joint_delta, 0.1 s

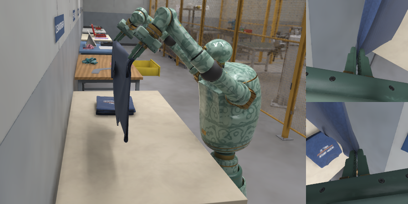R joints 149 22 -112 54 -132 115 -97, 639 -308 553, 56 -44 -70, 78 -2 63, 5. L joints 131 27 -66 45 114 -122 -34, 660 303 547, 63 -2 -78, -78 3 -63, 5. Torso joints 268. Base. Camera 889 1484 741, -25 -92 -30, -97 25 5

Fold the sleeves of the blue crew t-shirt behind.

R496506501510499495509497 L492502502507487513495498 B500500500
